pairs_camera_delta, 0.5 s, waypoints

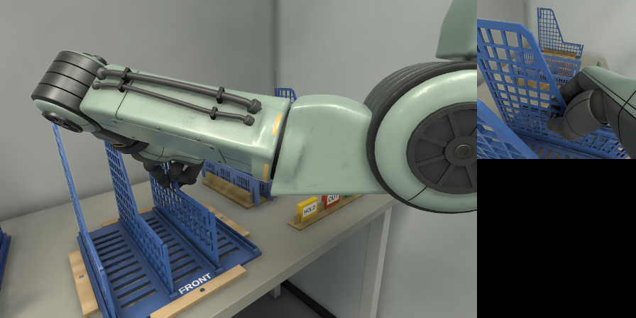R -134 40 531, -22 68 70, 83 -25 50, 0, tips 20 46 148, 31 64 150, 9 65 149, -13 52 67. Camera 325, -5 -95 -31

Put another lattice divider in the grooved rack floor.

position x=+2 y=+12 z=+2 rotation rx=+0.3 ry=-0.1 rz=+0.3 thumb thumb_x=+2 thumb_y=+9 thumb_z=-3 index index_x=-1 index_y=-5 index_z=-2 middle middle_x=-1 middle_y=-3 middle_z=-1 ring ring_x=+0 ring_y=+0 ring_z=+0
